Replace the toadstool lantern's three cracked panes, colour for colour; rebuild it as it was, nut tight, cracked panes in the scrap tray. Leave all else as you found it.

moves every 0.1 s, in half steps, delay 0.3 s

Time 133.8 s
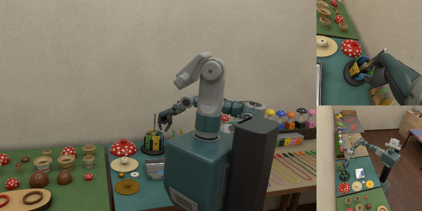C516 R514625562490599503417491555007t515531624i515562626m507543574r490540566l478539560e617583519

R485502484503536501500
R485506489503536501500
R484504493503538501500
R483502496503538501500
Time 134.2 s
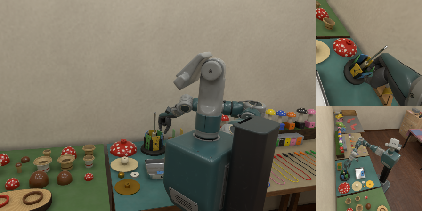C516 R514626559491599507432489572007t515531624i515562626m507543574r490540566l478539560e617582518

R481502497503538501500
R480504498503536501500
R476504499503536501500
R475504502503536501500
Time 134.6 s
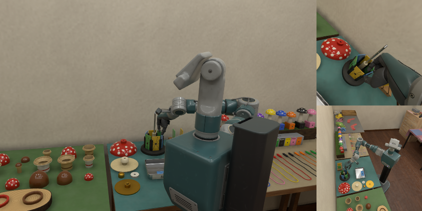C516 R510627558492599511456487589007t515531624i515562626m507543574r490540566l478539560e610579522

R477502501503532501500
hold
R497498497500506500500
hold
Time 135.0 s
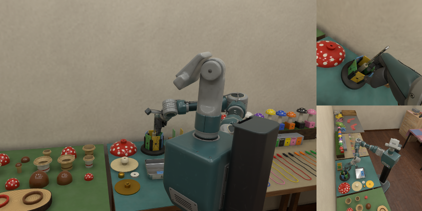C516 R506628559495599515479484597007t515531624i515562626m507543574r490540566l478539560e599575527

hold
R502516499
R504534498500502500500t500502500i500497500e501508502
R506542498t500504500i500495500e501508502
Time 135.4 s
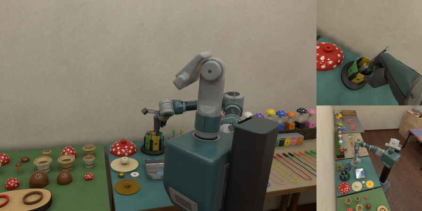C516 R505628559495599515484484598007t515531624i515562626m507543574r490540566l478539560e594574528

R503534497i501494500e496506502
R501522497t500504500i501494500
Rt500503500i501494500
Rt500503500i501494499
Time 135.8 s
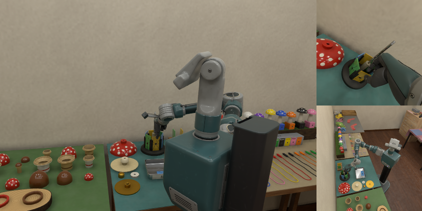C516 R505634559496599515485485598003t515534624i516559626m507543574r490540566l478539560e594575529

Rt500503500
Rt500501500i500498499
R500486496t500503499i500495499m500500499r500500498l501500499
R500464496m500500497r500500497l501500497
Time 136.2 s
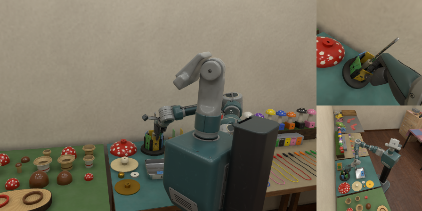C516 R505636559496599515485484598000t515536624i517553626m506543574r490540566l478539560e594576529

R499442498t500504499
R499424498i501494498m500500497r500500497l500500497
R499418498m500500497r500501498
R499416498i501496499l500501498e503472492
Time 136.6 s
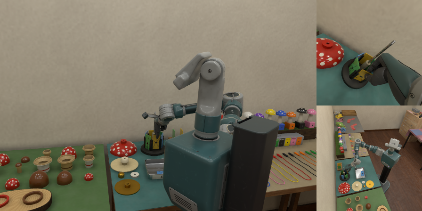C516 R506634559496599515485485598000t515537624i516553626m507544573r490540564l479539558e594575529

R500426494502498499500r500501499
R501444487503494501500
R504470477502484504500
R505494470503472507500
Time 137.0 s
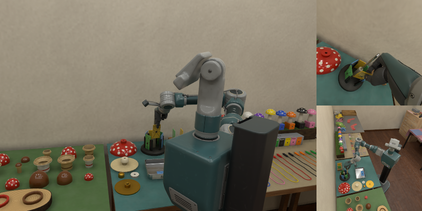C516 R505616559495599515485484598000t515536625i517550625m507544569r490541561l478540555e596571527

R509510464506466510500
R509520459506462510500
R509522458506462510500
R506522457506462510500t502506498i500498499
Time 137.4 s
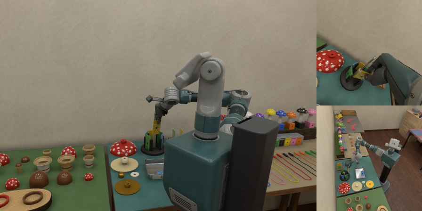C516 R506611555491598516475483595000t515536625i517551625m507544569r490541561l478540555e600571525

R506522457507462512500
R509522458507462512500
R509522458506462510500
R509522458506462510500
